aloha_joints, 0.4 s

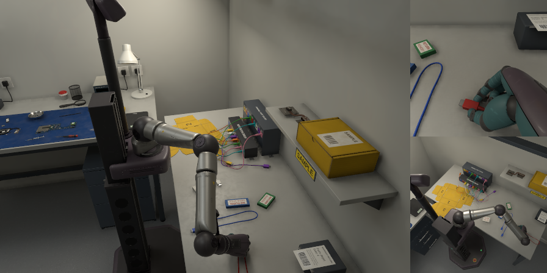R joints 49 83 -53 61 -79 -98 97, 369 -453 864, 13 60 -79, 98 -21 0, 4, tips 16 33 125, 16 59 125, 6 43 71, -10 40 63, -21 39 58. Torso joints 726. Base. Camera 146 -1200 1819, 13 84 -53, 98 -17 -4
[0.853, 1.451, -0.922, 1.070, -1.372, -1.704, 1.686, 0.04, 0.016, 0.033, 0.125, 0.016, 0.059, 0.125, 0.006, 0.043, 0.071, -0.010, 0.040, 0.063, -0.021, 0.039, 0.058, 0.726, 0.000, 0.000, 0.000]

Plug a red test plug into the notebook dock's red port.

[0.849, 1.436, -0.927, 1.080, -1.378, -1.711, 1.691, 0.00, 0.016, 0.047, 0.119, 0.018, 0.046, 0.121, 0.006, 0.044, 0.067, -0.010, 0.040, 0.059, -0.020, 0.040, 0.055, 0.726, 0.000, 0.000, 0.000]
